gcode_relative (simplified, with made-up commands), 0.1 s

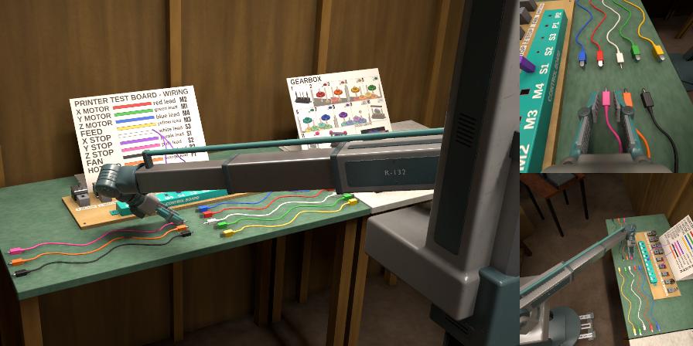R 747 403 824, -5 -78 -63, -100 6 0, 24. Base. Camera -798 1046 1691, 79 -47 -40, -49 -87 4

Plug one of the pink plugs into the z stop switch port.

G91 G1 X0.2 Y0.0 Z-0.9 A0.0 B0.0 C0.0 S0.2
